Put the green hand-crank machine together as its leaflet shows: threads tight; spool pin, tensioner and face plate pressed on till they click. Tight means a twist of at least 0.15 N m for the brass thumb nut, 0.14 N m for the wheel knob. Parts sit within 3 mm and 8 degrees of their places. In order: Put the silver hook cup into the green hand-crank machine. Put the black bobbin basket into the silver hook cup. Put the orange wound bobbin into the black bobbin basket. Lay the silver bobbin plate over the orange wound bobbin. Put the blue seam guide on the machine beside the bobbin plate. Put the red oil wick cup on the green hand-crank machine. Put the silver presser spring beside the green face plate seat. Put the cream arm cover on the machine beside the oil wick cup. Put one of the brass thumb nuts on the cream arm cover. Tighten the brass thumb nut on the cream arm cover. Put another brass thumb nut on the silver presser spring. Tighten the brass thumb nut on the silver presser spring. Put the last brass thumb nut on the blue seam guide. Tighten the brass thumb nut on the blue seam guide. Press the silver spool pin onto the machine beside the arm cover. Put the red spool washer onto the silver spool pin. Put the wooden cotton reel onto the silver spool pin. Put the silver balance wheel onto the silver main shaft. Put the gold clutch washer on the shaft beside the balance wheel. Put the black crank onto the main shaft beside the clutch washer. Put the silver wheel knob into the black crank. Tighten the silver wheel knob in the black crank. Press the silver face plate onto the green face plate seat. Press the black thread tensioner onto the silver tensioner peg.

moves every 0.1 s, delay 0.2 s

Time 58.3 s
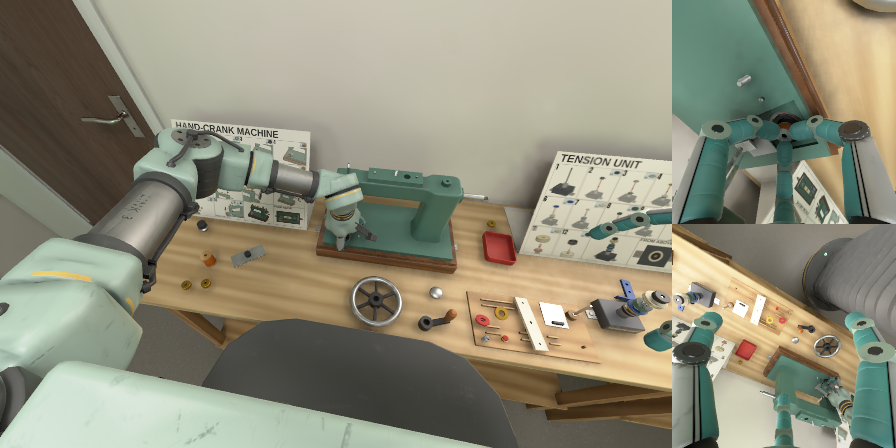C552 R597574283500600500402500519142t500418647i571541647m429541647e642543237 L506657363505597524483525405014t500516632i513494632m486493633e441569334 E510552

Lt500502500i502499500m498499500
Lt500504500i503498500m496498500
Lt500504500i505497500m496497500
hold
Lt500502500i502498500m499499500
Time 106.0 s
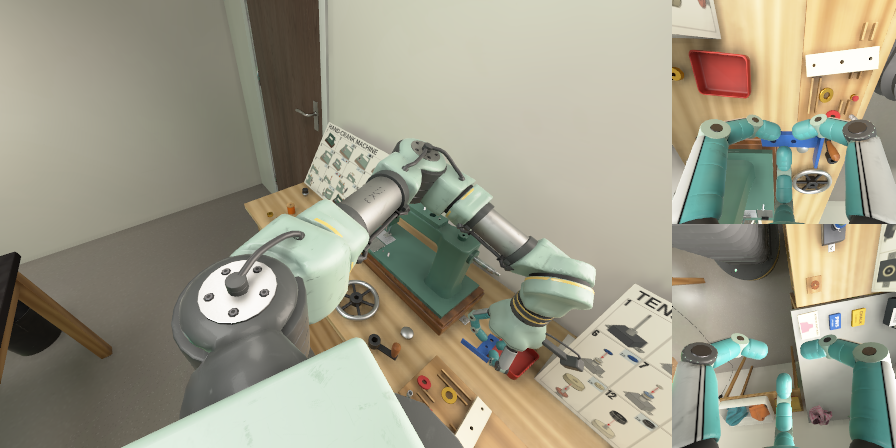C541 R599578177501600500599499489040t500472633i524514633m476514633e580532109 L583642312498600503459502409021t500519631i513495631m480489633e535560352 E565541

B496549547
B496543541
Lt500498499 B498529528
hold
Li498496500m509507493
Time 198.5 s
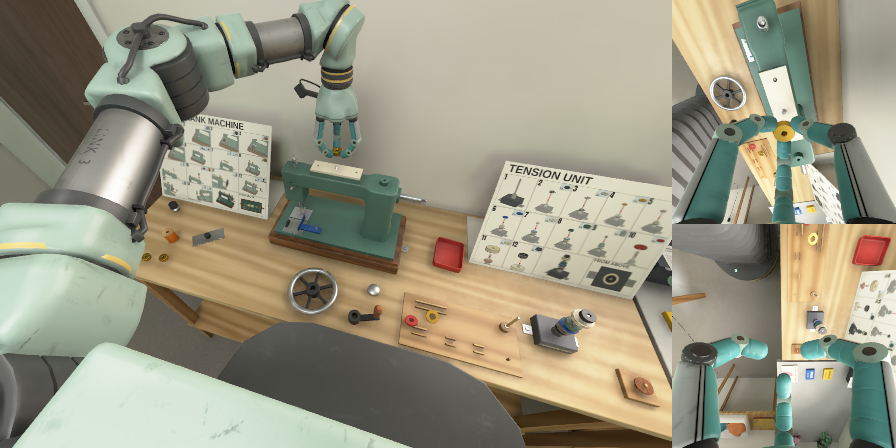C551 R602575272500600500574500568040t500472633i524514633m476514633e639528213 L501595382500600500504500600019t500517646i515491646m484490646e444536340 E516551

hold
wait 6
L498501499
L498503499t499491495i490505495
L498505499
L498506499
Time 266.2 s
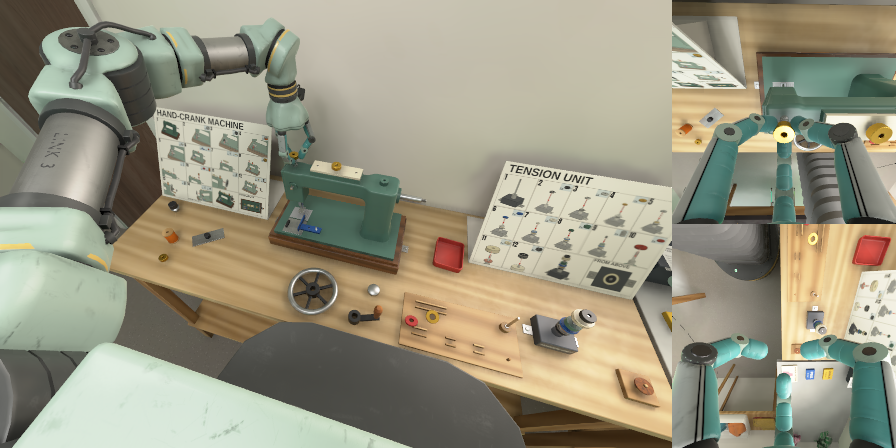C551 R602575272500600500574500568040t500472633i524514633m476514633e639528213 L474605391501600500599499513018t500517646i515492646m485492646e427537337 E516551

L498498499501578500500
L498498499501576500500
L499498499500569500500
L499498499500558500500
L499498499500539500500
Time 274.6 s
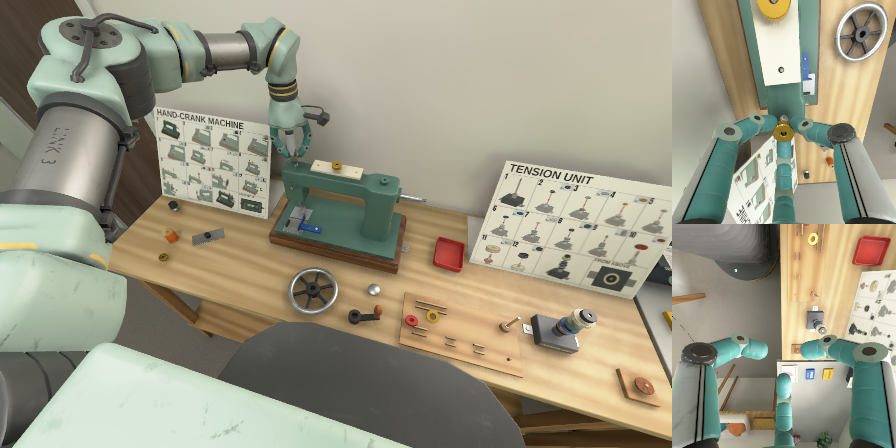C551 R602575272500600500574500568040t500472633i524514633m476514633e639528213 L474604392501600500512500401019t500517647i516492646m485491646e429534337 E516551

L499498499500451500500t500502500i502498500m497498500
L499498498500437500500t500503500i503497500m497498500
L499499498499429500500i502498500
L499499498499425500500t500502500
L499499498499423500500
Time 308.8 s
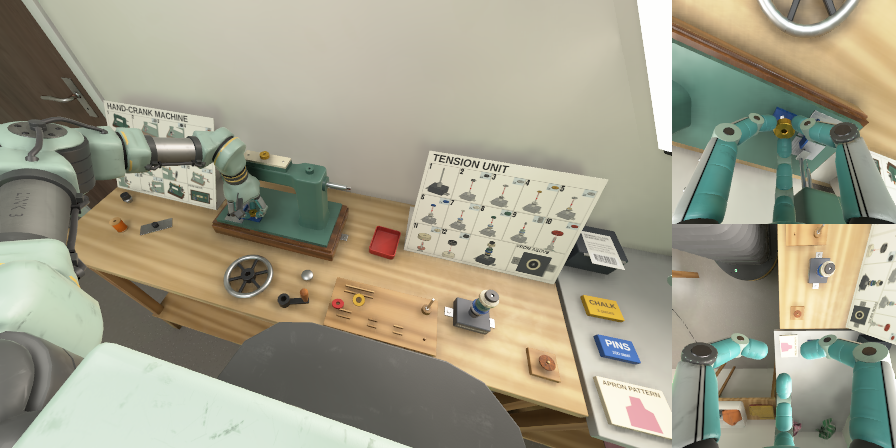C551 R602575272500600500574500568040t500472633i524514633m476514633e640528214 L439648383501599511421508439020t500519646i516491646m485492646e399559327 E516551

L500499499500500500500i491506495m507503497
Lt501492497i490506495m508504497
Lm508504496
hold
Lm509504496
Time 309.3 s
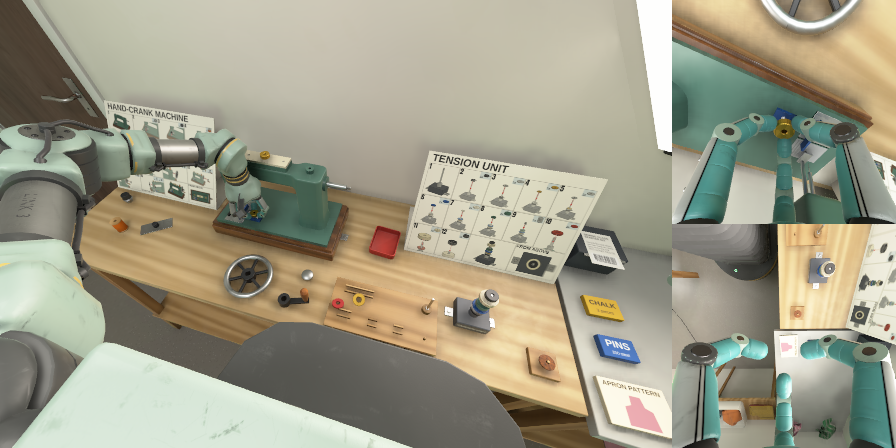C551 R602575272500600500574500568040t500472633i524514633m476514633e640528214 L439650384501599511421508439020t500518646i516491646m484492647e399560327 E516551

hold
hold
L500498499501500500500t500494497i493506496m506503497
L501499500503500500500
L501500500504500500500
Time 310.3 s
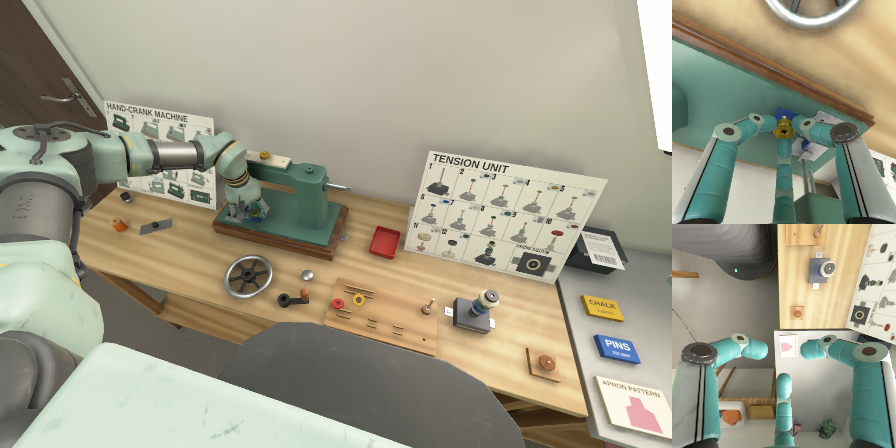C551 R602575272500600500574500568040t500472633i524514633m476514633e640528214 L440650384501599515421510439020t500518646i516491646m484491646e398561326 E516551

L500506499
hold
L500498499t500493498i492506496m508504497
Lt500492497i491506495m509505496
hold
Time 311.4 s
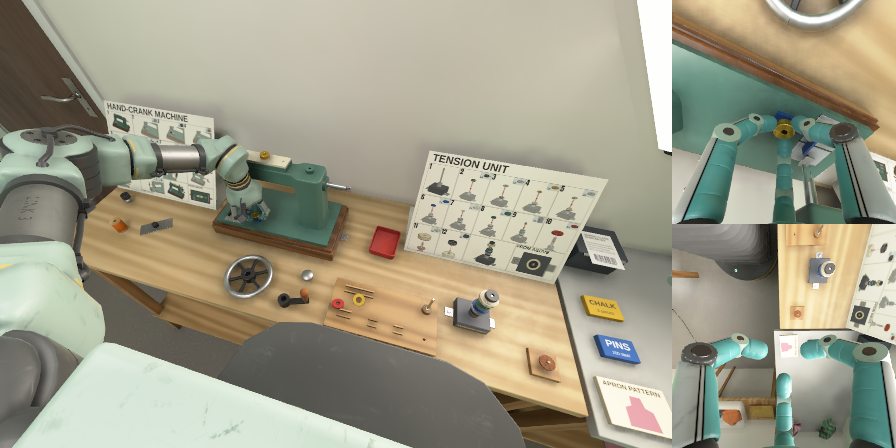C551 R602575272500600500574500568040t500472633i524514633m476514633e640528214 L440652384501599515421510439020t500518646i515491646m484491646e399562327 E516551

L500499499500532505500i490508495
L500499499500540506500t500494497i493506496m509504496
L500499499500541506500t500498499i498502499m503501499
L500499499501535505500t500501500i501500500m499500500
L500499499500516502500t500502500i502499500m498499500
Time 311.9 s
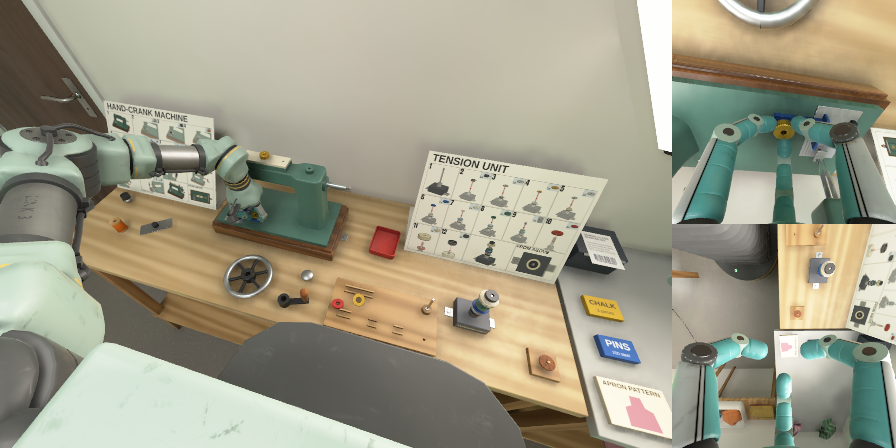C551 R602575272500600500574500568040t500472633i524514633m476514633e640528214 L440653384501599515405506469020t500518646i515490646m484491647e399561327 E516551

L499499499500495500500t500503500i503499500m498498500
L499499499500475497500
L500499498500463495500t500497501i497502501m505502500e502503501
L500500498500460494500t500497501i497503501m505502500
L500500498500467495500t500496500i496503500m503501499
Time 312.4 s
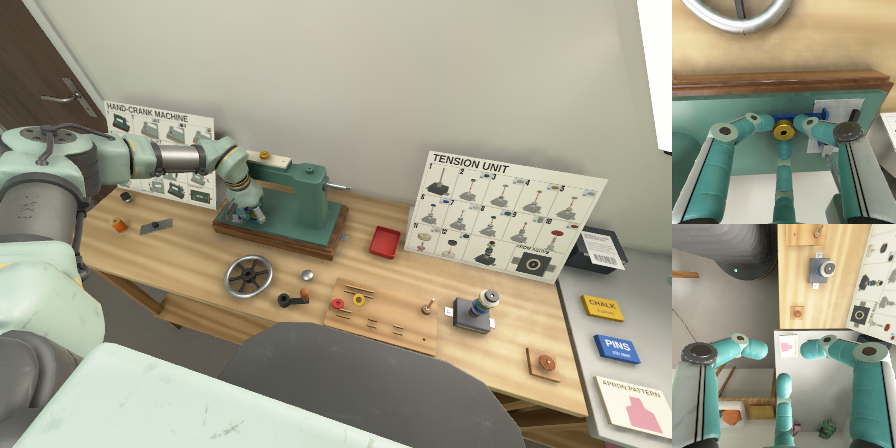C551 R602575272500600500574500568040t500472633i524514633m476514633e640528214 L440653384501599515403504476026t500521646i518489646m481490647e399561327 E516551

L500500498500490498500i496502498m504503498
L499500498500516502500t500493497i490504495m510507495
L499499499500542506500t500489494i485507492m515511491
L499499499500560509500t500491496i489505494m513509493
L499499499501570510500i490506495e506491505
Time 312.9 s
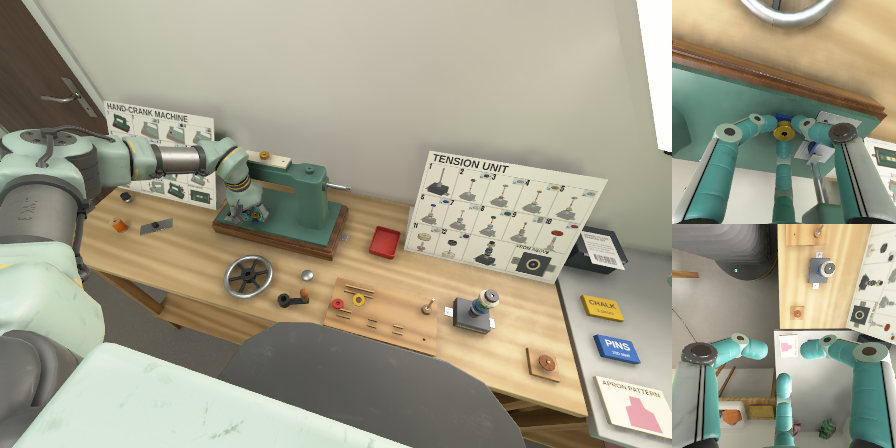C551 R602575272500600500574500568040t500472633i524514633m476514633e640528214 L440653384501599515410508457020t500518646i515491646m484490647e399562327 E516551

L500498499501573511500t500494497i493505496m510506495
L499498499501568510500t500498499i498502499m504502499
L500499499500555508500t500500499i501499500m500499500
L499499499500525504500t500501499i502499500m498498500
L500499499500492499500t500502500i503498500m497498500
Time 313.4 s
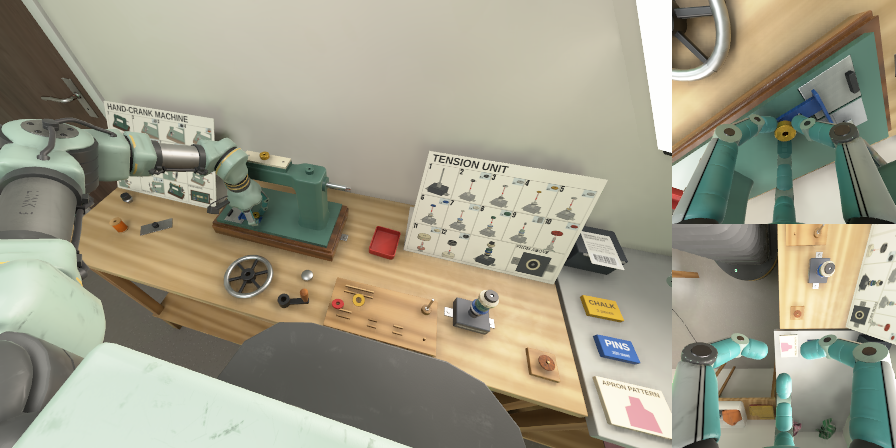C551 R602575272500600500574500568040t500472633i524514633m476514633e639528214 L440653384502599515410495543021t500519647i515491646m483491647e400559328 E516551

L500499499500461494500t500502500
L500499499500441491500t500502500m498499500
L500500498500430490500i502499500
L500500498500427490500t500497500i498503500m505502499e500508499
L500500498500432490500i497503500
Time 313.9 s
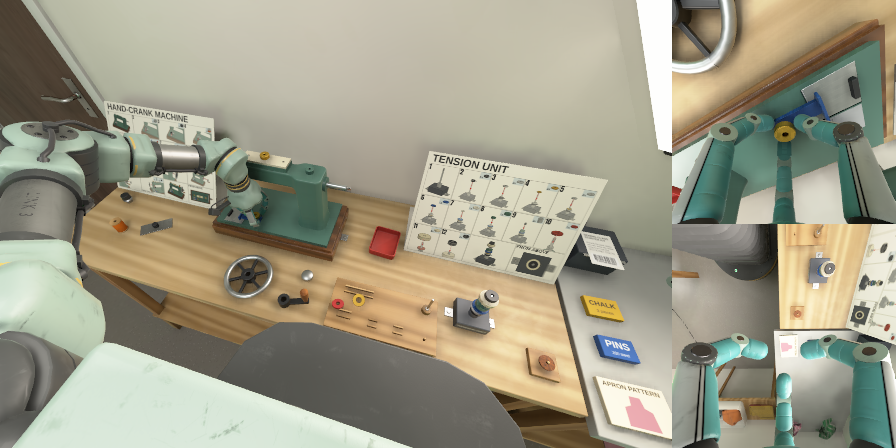C551 R602575272500600500574500568040t500472633i524514633m476514633e640528214 L440654384502599515402499519028t500522646i518488646m480489647e400560327 E516551

L500500499500445492500t500496501m505503500
L499500498500475496500t500498500i496502500m499500500
L499499498500508501500t500499500i499500500m501502499
L499499498500539506500t500495497i494503497m508506496
L499499499500559509500t500491496i489506494m514509493
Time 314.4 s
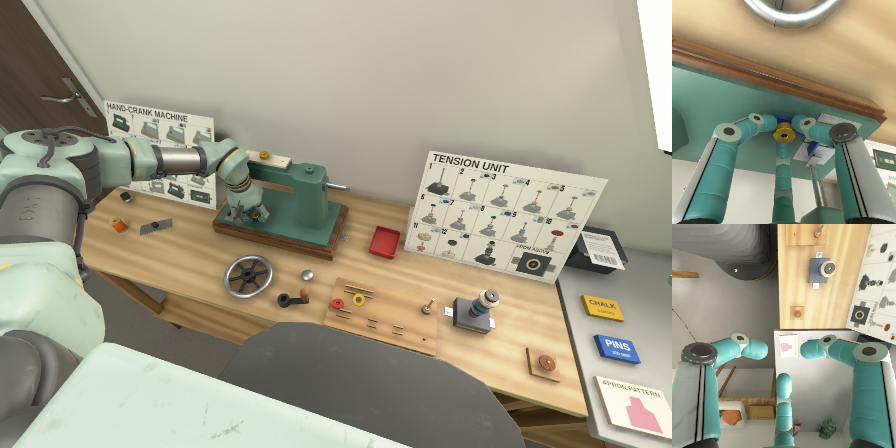C551 R602575272500600500574500568040t500472633i524514633m476514633e639528214 L440654384501599516414508450022t500519647i516491647m482489647e399562327 E516551

L500499499500570510500e506493505
L499499499500573511500t500494497i493506496m511505495
L500499499501568510500t500498499i498503499m504501499
L500498499501555508500t500501500i502500500m499498500
L500498499500525503500t500502500i503498500m498498500
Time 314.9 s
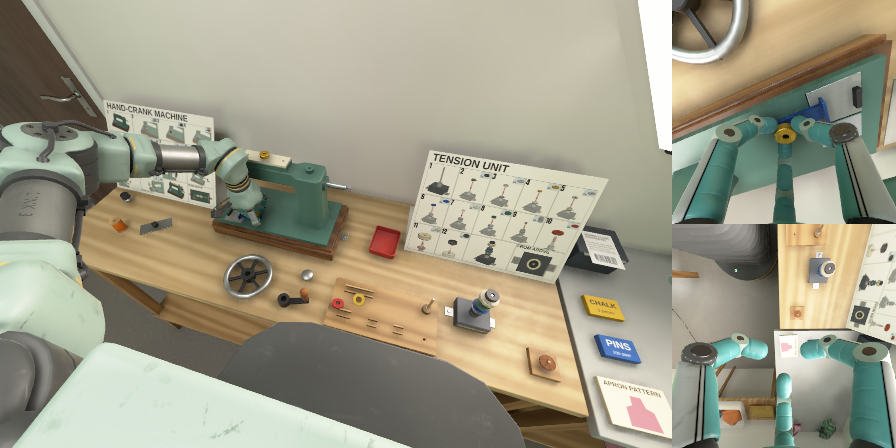C551 R602575272500600500574500568040t500472633i524514633m476514633e639527214 L440653384501599515404497527020t500518646i513491646m482491647e400560327 E516551

L500498499500492499500t500503500i504498500m497497500e504499502
L500499499500461494500
L500499499500441492500i503499501
L500500499500430490500t500501500
L500499499500427489500t500496501i498502501m504502500
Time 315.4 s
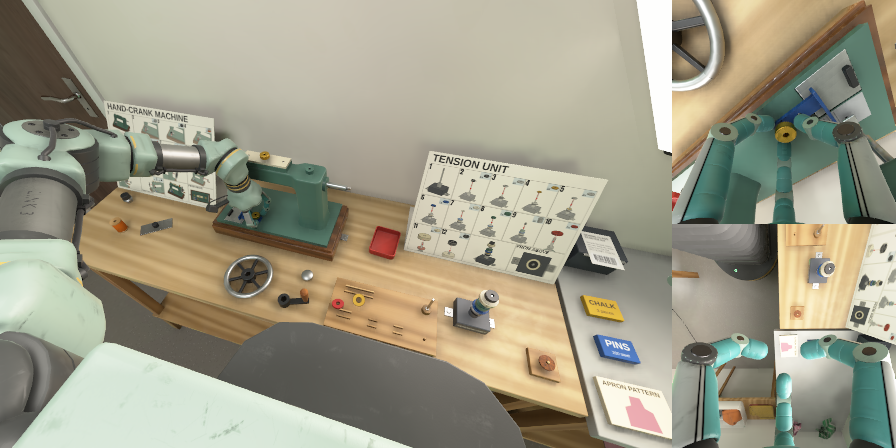C551 R602575272500600500574499568040t500472633i524514633m476514633e640528214 L440654384501599515407496537028t500522646i518489646m479488647e400560328 E516551

L499499499500432490500t500496500i496503500m505503499e500507499
L499499499500445491500t500495500m505503500
L499499499500476496500t500500499i495503500m501500500
L500499499500508501500t500498499i496502498m504502498
L500499499500539506500t500493497i490505495m510506495
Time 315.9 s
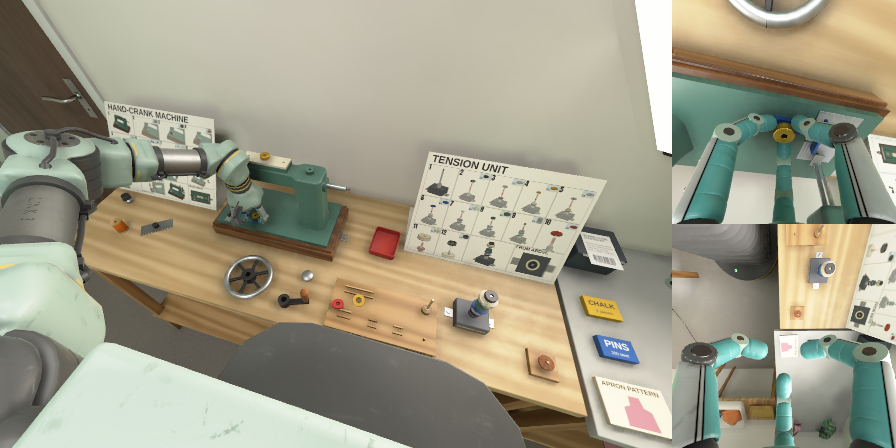C551 R602576272500600500574500568040t500472633i524514633m476514633e640528214 L440654384501599516412508452022t500518647i516491647m482490647e399563327 E516551

L499499499500559509500t500490496i489506493m512508493
L499498499501570510500i490506494
L499498502501574510500i491507495m515507493
L499497505502569509500t500494497i498502498m514506494e506491505
L500497508502557507500t500501499i508495503m507504497
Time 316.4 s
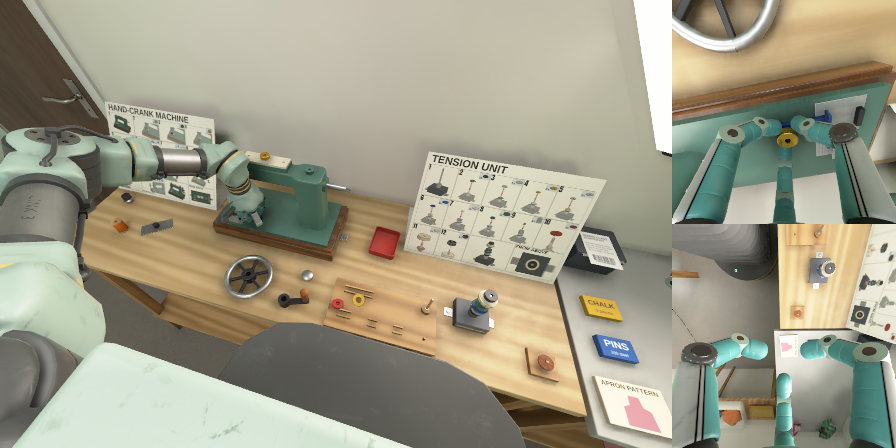C551 R602576272500600500574499568040t500472633i524514633m476514633e639528214 L439655382501599514400500506019t500518646i508495643m477488648e399562328 E516551

L502497511503528503500t500506501i514492505m505502498
L504498511502495499500t500509502i513493504
L502500502500463495500t500505501
L500498497500442492500t500502500
L498498495500430490500i501499501
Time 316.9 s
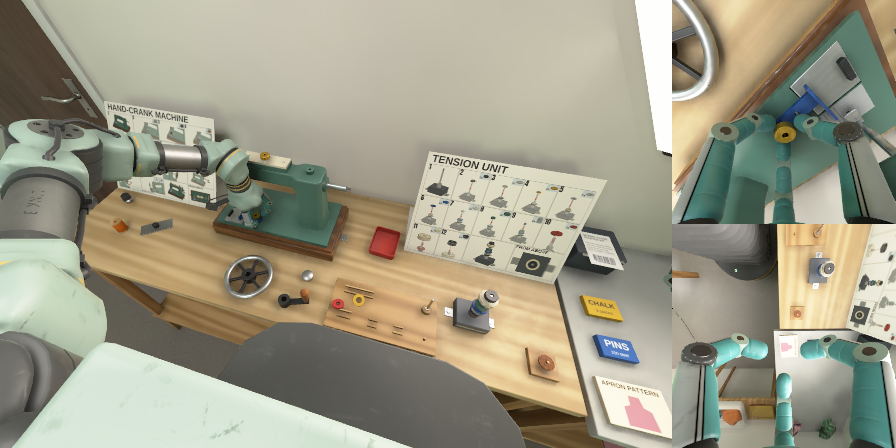C551 R602576273500600500574500568040t500472633i524514633m476514633e640528214 L440655384501599515413494549028t500522646i518490646m480489646e401560328 E516551

L498498496500427489500t500496500i497501500m503501500
L499499497500433490500i496502500m503502500e500506500
L500499500500445492500t500496500i496502500m503502500
L500499500500475497500t500496500i496502500m499500500
L499499499500508501500t500496500i496502500
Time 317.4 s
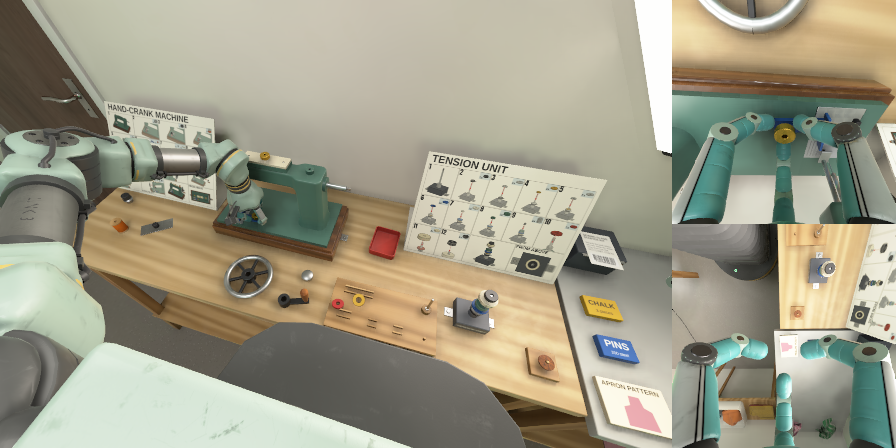C551 R602575272500600500574499568040t500472633i524514633m476514633e640528214 L440654384501599515407506464026t500520646i518490646m481488647e399562327 E516551

L500498499500539505500t500496500i496503500
L499498499501559508500t500498499i497502499m504502499
L500498499501570510500t500494497i493505495m509506496
L500498502501574511500t500489494i488508492m516509492
L501498505502569510500t500486493i488508492m521510490e507493505
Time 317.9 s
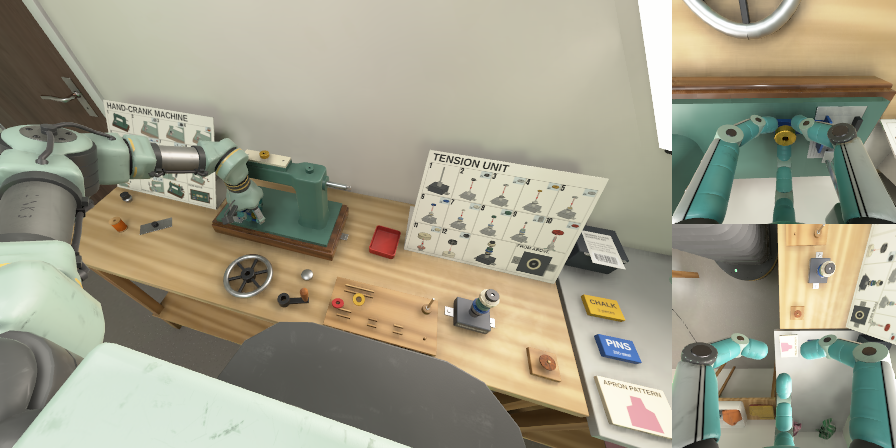C551 R602574272500600500574500568040t500472633i524514633m476514633e639527214 L439653383501599514401503487023t500519647i513492646m479489647e399561327 E516551

L502497508502560508500t500487494e507493505
L504496510503542504500i497502498m524513489e506493504
L501501500499490499500i499500500e501501500 B500500500
L500502495i492498497m515514492
Lm510517493
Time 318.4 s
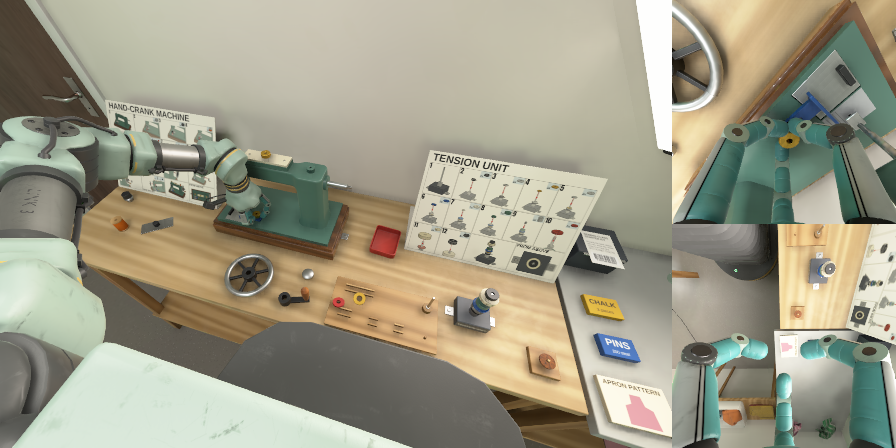C551 R602575273500600500574500568040t500472633i524514633m476514633e640527215 L439654383501599514420492559014t500514645i507501640m482485647e401559329 E516551

Lt500491495m509519493
Li492496498m509520493
L499501498500501500500
L498501498500509501500
L498501499500517503500t501494498i496499499m510510496
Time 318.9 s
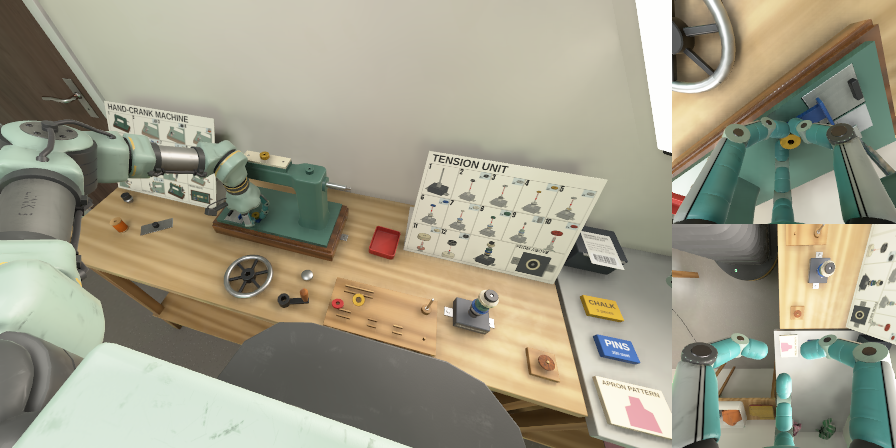C551 R602576272500600500574500568040t500472633i524514633m476514633e639528214 L438654382500599513408495539012t500513644i505501639m480486647e399559328 E516551

L498501499500522504500t500499500i499500500m503502499
L499502498500519503500t500501500i501500500m501499500
L499502498499500500500t500502500i503499500m500498500
L500501498499477497500t500504500i504499500m500498499
L500500499499453493500
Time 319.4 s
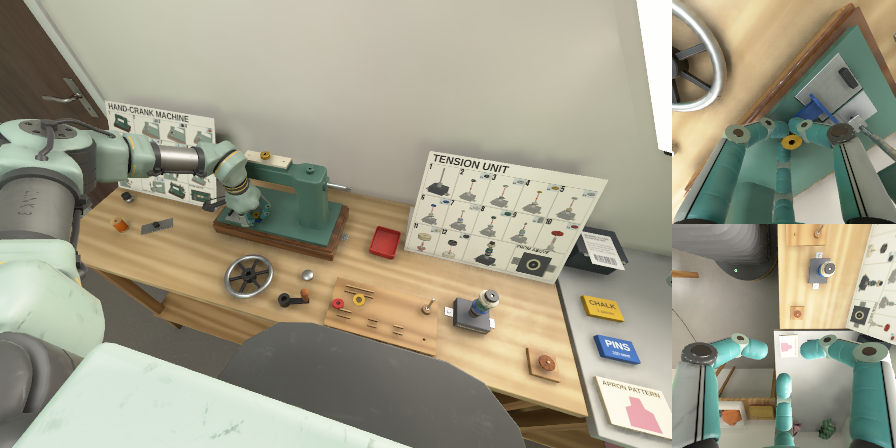C551 R602575272500600500574500568040t500472633i524514633m476514633e639528214 L438655381500599513418493557015t500515645i505501640m477485648e399559327 E516551

L500500499500437491500t500503500i502499500m499499499
L499499500500428490500
L499499500499427489500t500500502i504493507m500504499e498508498
L499498500499434490500i504493507m500504499
L499498500499450492500t500498502i502496505
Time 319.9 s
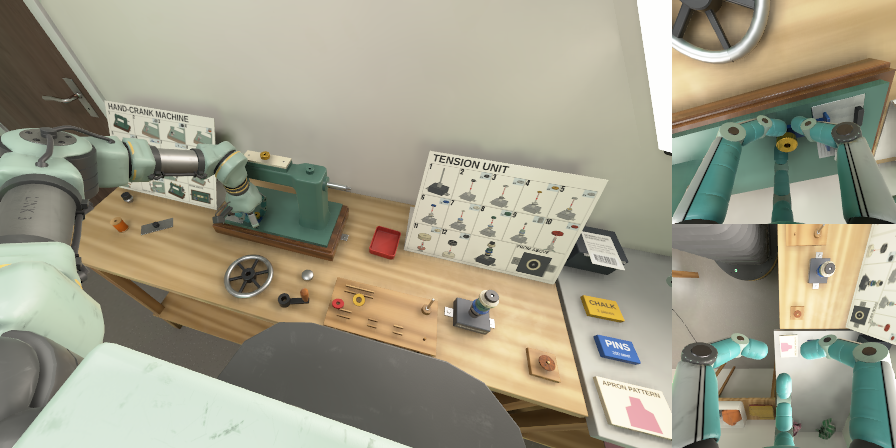C551 R602575272500600500574500568040t500472633i524514633m476514633e639528214 L439655381501599513400502494022t500518645i509499640m475481647e398562326 E516551

L500498499500482497500t500496500i497501501m500503499
L500498499501514502500t500495500i496502500
L500498499501544507500t500495500i499500500m500501500
L500498500501562509500t500495500m500501500
L501498499500571511500t500495500
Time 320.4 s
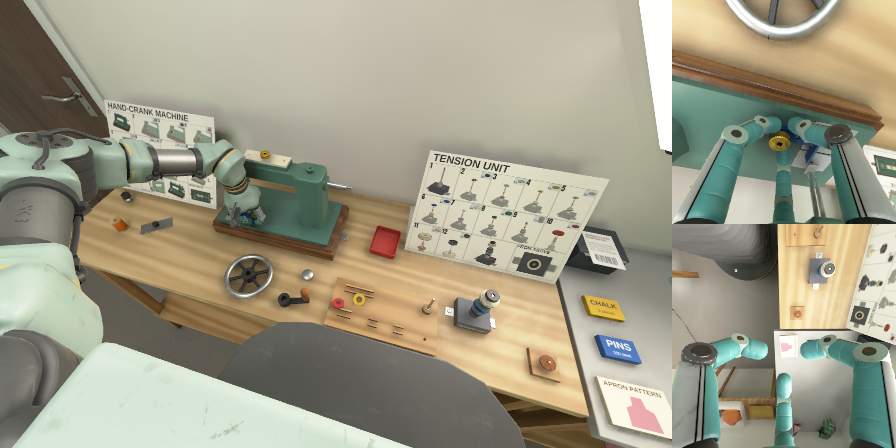C551 R602575272500600500574500568040t500472633i524514633m476514633e640528214 L439654382502599513410507457021t500513646i511494647m474485647e398562326 E516551

L501499499500572511500t500511500i509495500m510504500e509492507
L501498499500566510500t500515500i509494500
L500498501501550507500t500516500m512505499
L500499499500500500500t500514501i505497500m514503498
R499499501 Lt500509501i502499500m514502497
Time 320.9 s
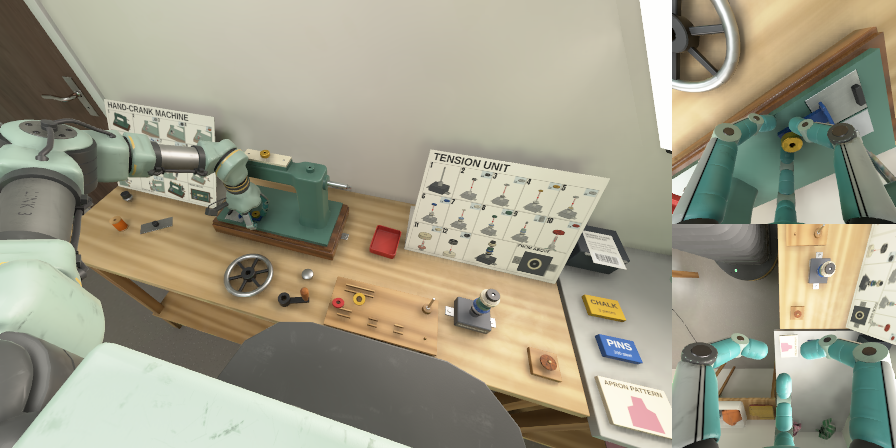C551 R602574272500600500574500568040t500472633i524514633m476514633e639527214 L439653381500599512410495543029t500517645i518490647m470489649e399559328 E516551

Lt500499500m510503496
L497501496t500496501
hold
Lt500497501m507505496
Lt500497500
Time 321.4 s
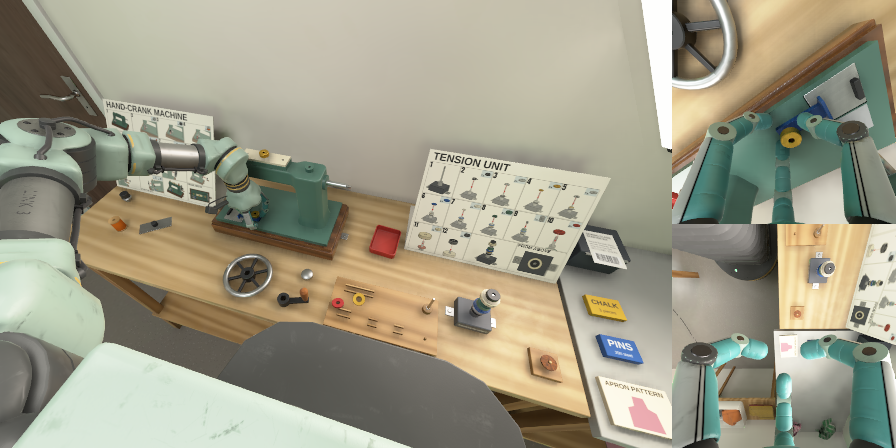C551 R602574272500600500574500568040t500472633i524514633m476514633e639527213 L439653381500599512407495537032t500525647i520488647m480486648e399559327 E516551

hold
L498501497t500497499m507507495
L499500501
L499498505499496499500
L499497505499486497500m507508496
L499497504500474496500
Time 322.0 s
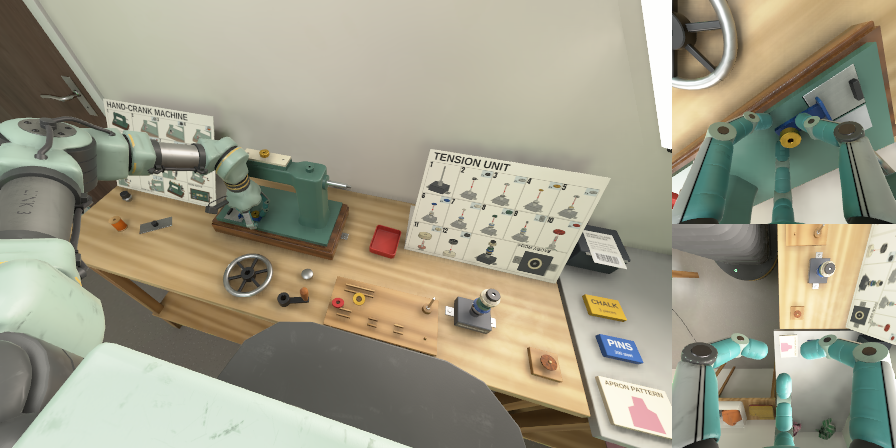C551 R602574272500600500574500568040t500472633i524514633m476514633e639527214 L439653382500599512407495537032t500524647i520488647m480486647e400559327 E516551

L498498501500460494500t500500499m504508497
L497499500500450493500t500501500m503508497
L497498499500444492500m502508498e497505497
L496498498500443492500t500497501i495503500m499504500
L496498498500448492500m497501501
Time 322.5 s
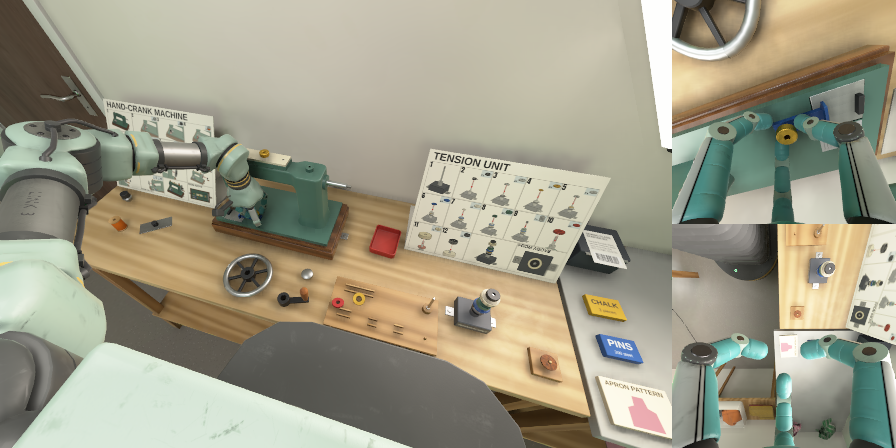C551 R602574272500600500574500568040t500472633i524514633m476514633e639527213 L440652383501599511400500504028t500522646i520488647m483487645e400560327 E516551

L497499498500462494500t500495500i495503500
L498499498500489498500t500494500i495503500m499501500
L500499498500518503500t500495500i499501500
L500499499500545507500t500495500
L500499499500562509500t500495500
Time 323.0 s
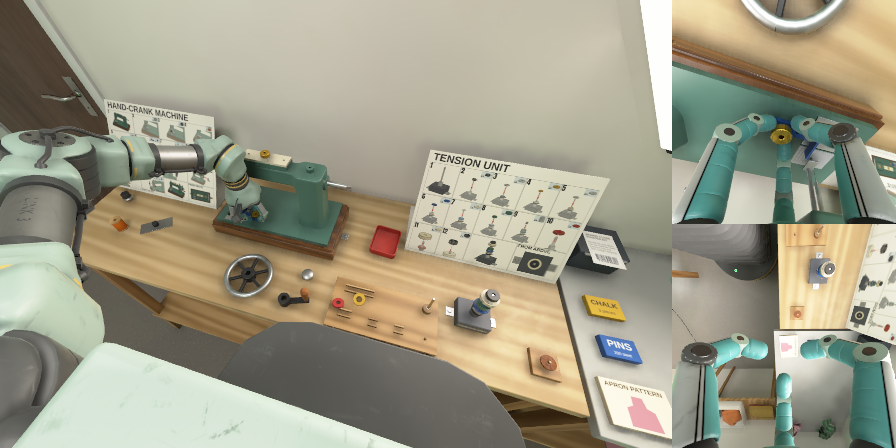C551 R602574272500600500574500568040t500472633i524514633m476514633e640527214 L439653383503599512415509448023t500517647i516491647m479488647e399562326 E516551

L500499499500571510500t500498499i496502498m503501499e509492507
L501498500501573510500
L502498503502567509500t500500499i500500501m505500499
L502498505502551507500t500501500i504498501m506500499
L503497508502520502500t500503500i505497501m505500499
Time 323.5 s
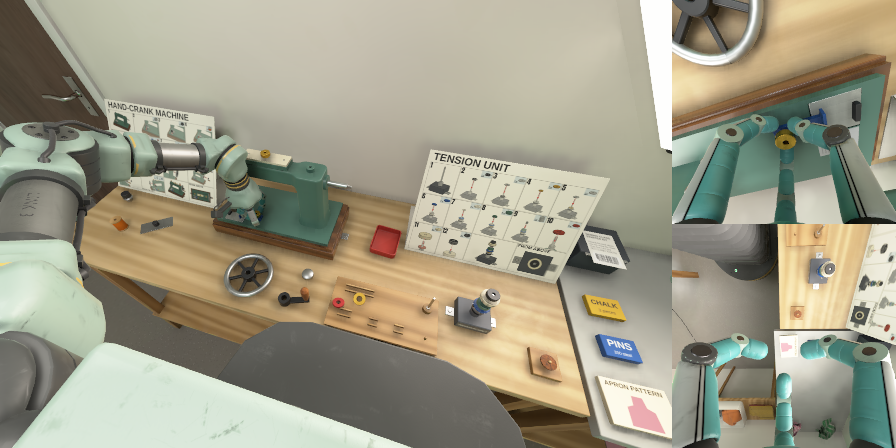C551 R602574272500600500574499568040t500472633i524514633m476514633e640527214 L439653382500599510402498519024t500514647i513492646m472488648e400560328 E516551

L504497509502488498500t500505500i505497500m505500498
L505497509502458494500t500510501i506497500m504498498
L501500500500439491500t500508500i504498500m501499499e498504498
L499498498500429490500t500507500i502499500m502500500
L498498496500428489500t500496500i495503499m504501500
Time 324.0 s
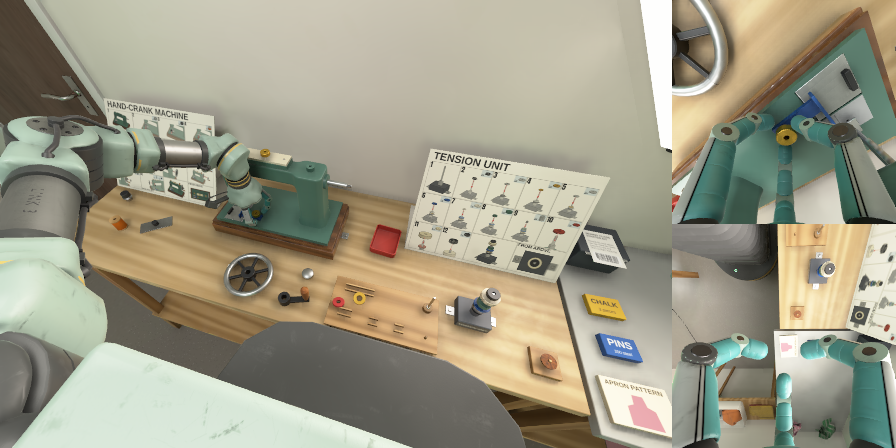C551 R602574273500600500574500568040t500472633i524514633m476514633e639527214 L440652384500599511408495540031t500519647i519489647m474487646e402559329 E516551

L498499497500434490500t500495500m504501500
L499499498500450492500t500495500i495503500m504502500
L499499500500482497500t500495500i496502500m504502500
L500499500500515502500t500495500i496502500m504502500
L500499500500544507500t500495500i499500500m499500500
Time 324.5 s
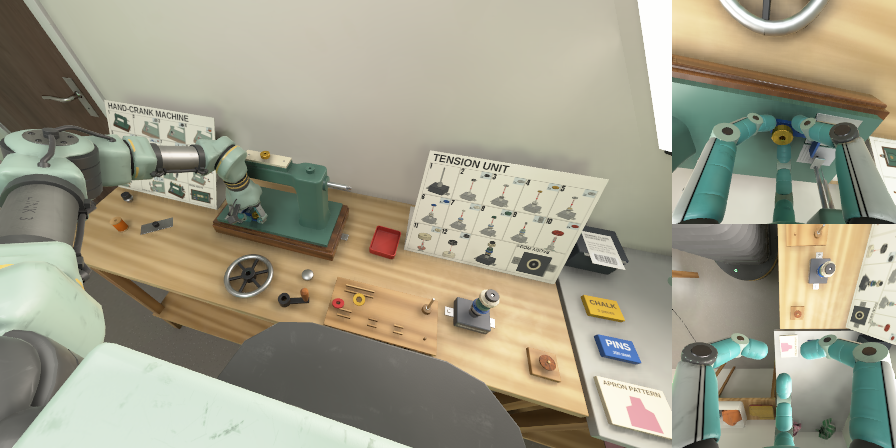C551 R602575272500600500574499568040t500472633i524514633m476514633e640528214 L439653383503599512412508454026t500519647i516491646m478487646e399562327 E516551

L500499499501562509500t500495500m499499500
L500499499501571510500t500496498i494504497m506503498
L500498500501573510500t500497498i495503498m507503498e508490506
L501498503501567509500t500500499i500500501m505501499
L502497505502551507500t500502500i505497502m505500499
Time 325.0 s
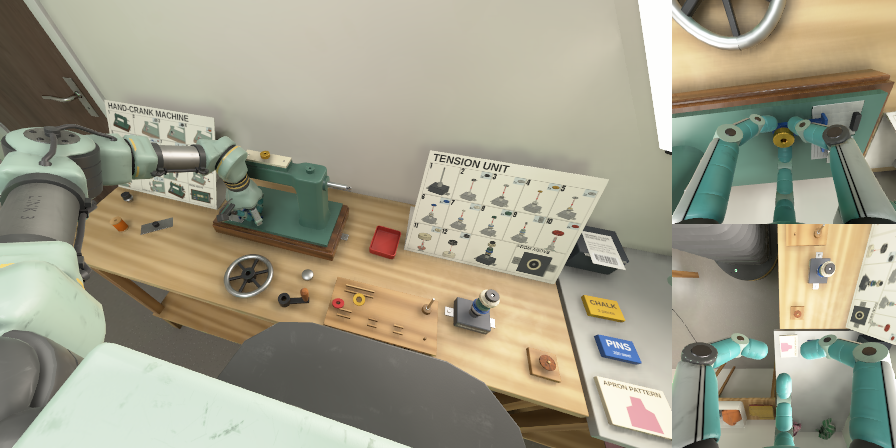C551 R602575272500600500574500568040t500472633i524514633m476514633e639528214 L439654383501599511400501499022t500514647i514492646m475488647e400562327 E516551

L503497508502520502500t500503501i506496502m504500499
L504497509502488498500t500506501i506496501m505499499
L505497509502459494500t500510501i506496500m504498498
L504497509502440491500t500513501i504498499m504499498
L503496508502430490500t500513501
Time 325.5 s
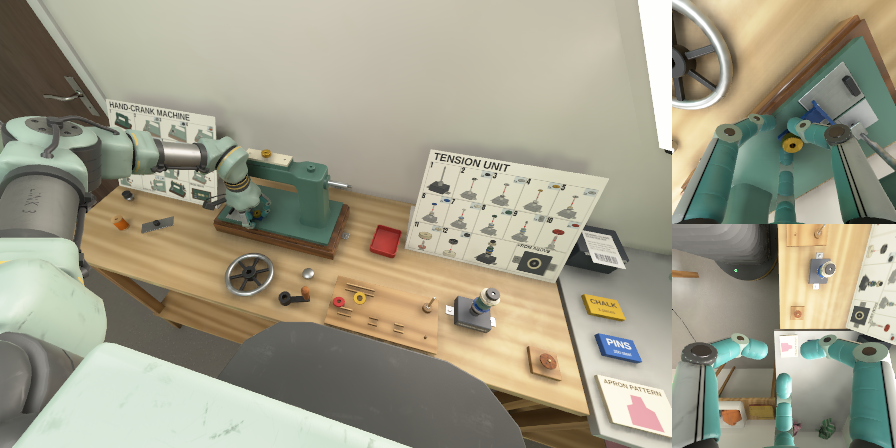C551 R602574273500600500574499568040t500472633i524514633m476514633e640527216 L439653382499600510413495549028t500514646i517490648m470486648e402559330 E516551

L500496506502428490500t500500502i495504500m505502500
L499498502501434491500t500497501i495503500m504502500e496506497
L498499498501450493500t500495500i495503500m504502500
L499498498501482497500t500494499i495503499m504503500
L499497498501515502500t500494500i497502500
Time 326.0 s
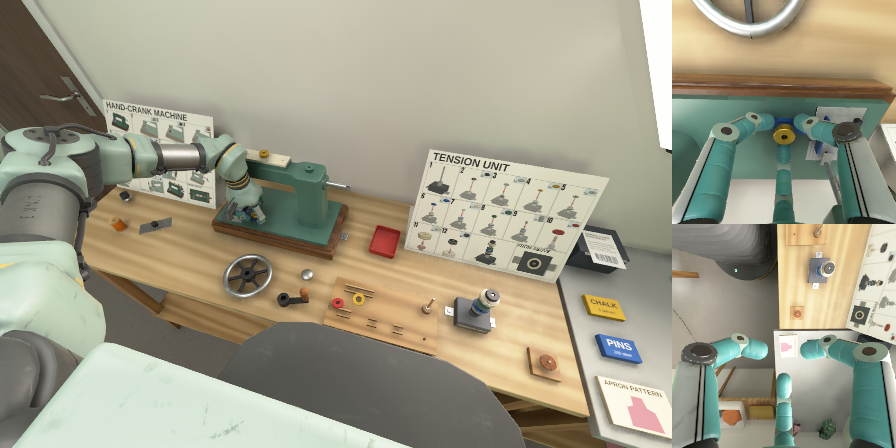C551 R602574272500600500574500568040t500472633i524514633m476514633e639527214 L439653383502599511406506466029t500520647i517490647m476486646e399562327 E516551

L500498499500544506500t500495500i499501499m504503500
L500499499500562509500t500495500m501500500
L500499499500572510500t500497498i494504497m506502498
L501499500501573510500t500498498i495503498m506502498e509490506
L501499500500566510500t500501500i500499501m503500500
